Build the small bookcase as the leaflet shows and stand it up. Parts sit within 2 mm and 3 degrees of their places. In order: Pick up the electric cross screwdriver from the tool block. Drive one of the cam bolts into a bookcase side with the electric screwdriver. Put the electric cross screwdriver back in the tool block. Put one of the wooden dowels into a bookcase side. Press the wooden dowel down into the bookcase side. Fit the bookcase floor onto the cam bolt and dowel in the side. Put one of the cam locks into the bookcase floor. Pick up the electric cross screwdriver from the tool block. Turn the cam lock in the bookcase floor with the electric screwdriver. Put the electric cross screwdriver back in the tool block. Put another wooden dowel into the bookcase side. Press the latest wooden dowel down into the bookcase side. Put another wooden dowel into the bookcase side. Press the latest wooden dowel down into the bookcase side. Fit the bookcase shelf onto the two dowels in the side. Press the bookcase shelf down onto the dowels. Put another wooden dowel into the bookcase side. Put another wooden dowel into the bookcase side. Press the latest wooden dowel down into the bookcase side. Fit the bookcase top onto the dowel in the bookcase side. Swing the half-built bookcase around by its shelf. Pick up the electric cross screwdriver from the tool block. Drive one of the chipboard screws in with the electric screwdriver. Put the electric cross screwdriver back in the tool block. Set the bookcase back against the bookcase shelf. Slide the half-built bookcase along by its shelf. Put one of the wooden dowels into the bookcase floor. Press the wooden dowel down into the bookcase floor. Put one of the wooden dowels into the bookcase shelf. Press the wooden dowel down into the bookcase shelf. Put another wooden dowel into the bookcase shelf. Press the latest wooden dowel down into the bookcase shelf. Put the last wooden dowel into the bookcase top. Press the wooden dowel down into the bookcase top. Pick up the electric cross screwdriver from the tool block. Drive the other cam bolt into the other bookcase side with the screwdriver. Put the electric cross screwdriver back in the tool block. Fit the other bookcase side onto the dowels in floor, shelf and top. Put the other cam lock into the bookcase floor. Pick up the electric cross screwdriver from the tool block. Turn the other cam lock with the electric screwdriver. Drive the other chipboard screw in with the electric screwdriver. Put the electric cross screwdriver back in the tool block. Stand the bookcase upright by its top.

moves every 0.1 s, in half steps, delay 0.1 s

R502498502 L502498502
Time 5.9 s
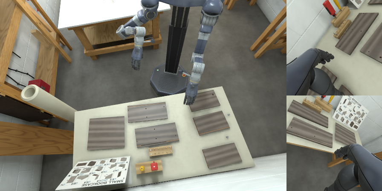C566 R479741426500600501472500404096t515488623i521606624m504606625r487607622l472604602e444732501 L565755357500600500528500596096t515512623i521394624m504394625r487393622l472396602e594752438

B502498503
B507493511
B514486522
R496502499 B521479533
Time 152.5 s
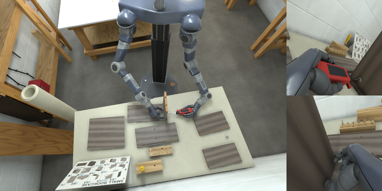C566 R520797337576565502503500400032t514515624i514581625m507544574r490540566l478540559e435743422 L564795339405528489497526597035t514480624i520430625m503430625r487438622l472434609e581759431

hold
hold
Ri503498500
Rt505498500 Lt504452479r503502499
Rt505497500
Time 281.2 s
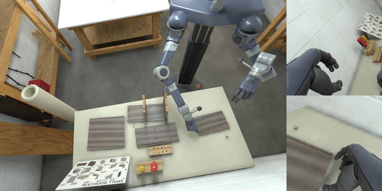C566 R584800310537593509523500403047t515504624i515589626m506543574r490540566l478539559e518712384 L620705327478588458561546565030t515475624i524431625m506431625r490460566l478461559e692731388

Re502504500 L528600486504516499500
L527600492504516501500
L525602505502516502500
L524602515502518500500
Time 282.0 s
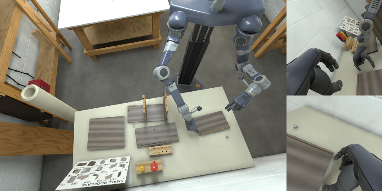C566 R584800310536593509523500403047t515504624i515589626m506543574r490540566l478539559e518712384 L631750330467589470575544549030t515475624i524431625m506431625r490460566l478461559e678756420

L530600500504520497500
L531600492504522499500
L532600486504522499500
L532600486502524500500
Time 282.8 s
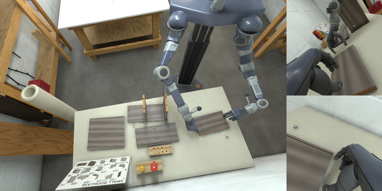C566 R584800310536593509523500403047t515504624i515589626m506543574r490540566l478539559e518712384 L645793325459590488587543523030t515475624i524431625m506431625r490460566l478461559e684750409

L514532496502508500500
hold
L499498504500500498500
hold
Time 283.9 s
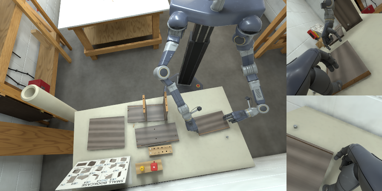C566 R584800310536593509523500403047t515504624i515589626m506543574r490540566l478539559e518712384 L647797324459591490588542520030t515475624i524431625m506431625r490460566l478461559e684748405

Re509488491
Re513480488
Re513480488
Re513484490
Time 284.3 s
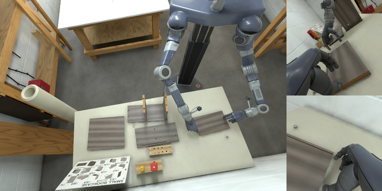C566 R584800310536593509523500403047t515504624i515589626m506543574r490540566l478539559e520708381 L647798324459591490588542520030t515475624i524431625m506431625r490460566l478461559e684748405

Re511488492 L498498502
Re513488492
hold
Re506496497
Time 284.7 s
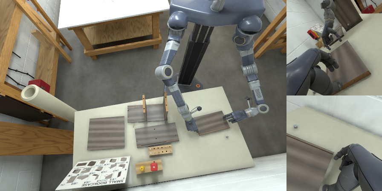C566 R584800310536593508523500403047t515504624i515589626m506543574r490540566l478539559e522704380 L647798324459591490588542520030t515475624i524431625m506431625r490460566l478461559e684748405

hold
hold
hold
R501514504t500497500i500503500 L503516504
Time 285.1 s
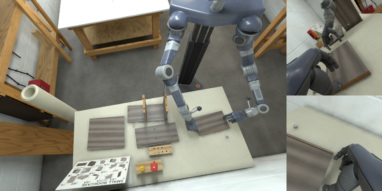C566 R584800310536593509523500403047t515504624i515589626m506543574r490540566l478539559e522704379 L647797324459591490588542520030t515475624i524431625m506431625r490460566l478461559e684748405

R501528506 L504530503
R501528506 L502528502
R502518502e502532512 L498520502
R507508505 L490510501
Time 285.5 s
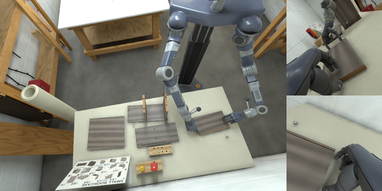C566 R585805310536593509523500403051t515501624i515592626m506543574r490540566l478539559e523711381 L647804324459591491588542520030t515475624i524431625m506431625r490460566l478461559e683748404

R509502507 L484502500
R511496505 L482498498
R508496503 L484498498
R506498503 L486500500t499498500
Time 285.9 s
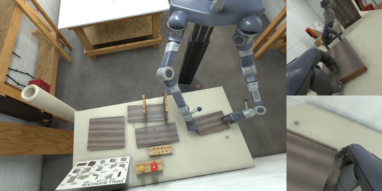C566 R586806310536593508522500403052t513501624i514592626m506543574r490540566l478539559e524711381 L645803324459591490588542520034t516480624i524431625m506431625r490460566l478461559e682749403

R507498505500500498500 Lt499495500
Re497512506 L490496503500500500500
R505500505t504500500 L490486503500500498500t499492500
Ri502500500 L490472501501502496500t499491499
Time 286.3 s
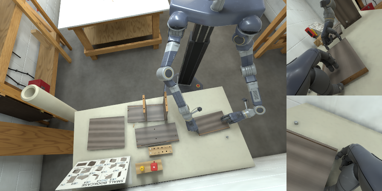C566 R586806310537593508522500402052t513501624i514592626m506543574r490540566l478539559e524712382 L644802324461591490589541521037t515483625i524431625m506431625r490460566l478461559e682749404

R503498506t505500501 L490462501501502494500t500488499
L486450500501500492500t500486498e515494504
R503498506t505500501i502501500 L482444500503500490500t501485498
R503498506 L478440499503500490500t501485498
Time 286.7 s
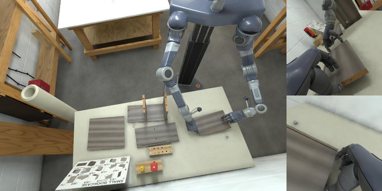C566 R586806310536593508522500403052t513501625i514592625m506543574r490540566l478539559e523712382 L643793323467594492592534521036t514481625i524431625m506431625r490460566l478461559e685748405

R503498506t503502500i502497500 L474442499503500490500t501484497
R503498506t502507501i501492501m500500497r500500497l501500498 L467440498502500488500t502484497
R503498506 L463438497504502487500t502484497
R503498506i501495501m500500497r500500497l501500497 L459438495504502487500t502484497
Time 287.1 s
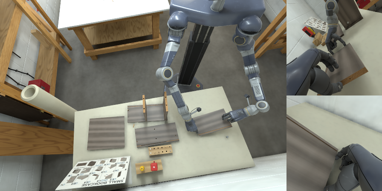C566 R585806310536593508522500402049t513503625i514589626m506543572r490540564l479539558e523712382 L639781322477597494595524522033t514478625i524431625m506431625r490460566l478461559e687745403

R503498506t503505500m500500497r500500497 L455440496502500488500e511474464
R501498506t503505500i502496500m500500497l500500498 L451444494502500488500
R501498506t503505500m500500497r500500497l500500498 L449446495504502487500t502485496
R503498504i502497500m500500497l500501498 L445450493504502487500
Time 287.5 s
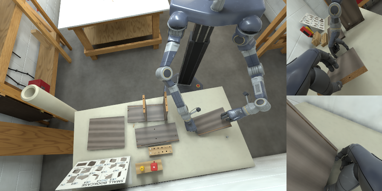C566 R584806310536593508522500402046t513505625i514587626m506543568r490540561l479540555e522713382 L631768320487599497597513522030t514475624i524431625m506431625r490460566l478461559e689739394

R503498504t503502500i502500500r500501498 L442452492502500488500t502486497
Rt503501500i502502500m500501499 L440456492503500490500t502488497
R503498504t502500500m500500501r500501501l500500501 L438460490503500490500
R503498504t502499500i501502500m500500502r500500502 L434466491504500487500t502489498
